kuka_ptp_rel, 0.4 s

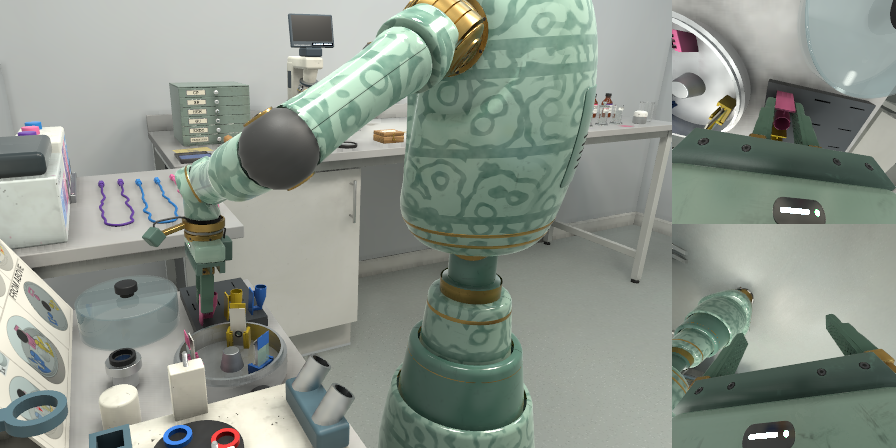R joints 84 12 85 119 52 125 6, 185 -570 290, 0 0 -100, 0 -100 0, 110. L joints 40 62 -64 101 83 -85 113, 395 371 59, 4 5 -100, 75 -66 0, 25. Torso joints 399. Base. Camera -139 1014 483, 38 -86 -33, -91 -41 1

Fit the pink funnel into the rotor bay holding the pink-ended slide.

L: PTP_REL {A1 4.08, A2 3.86, A3 1.40, A4 6.07, A5 6.86, A6 -6.74, A7 3.64}
L: GRIP(21.5)
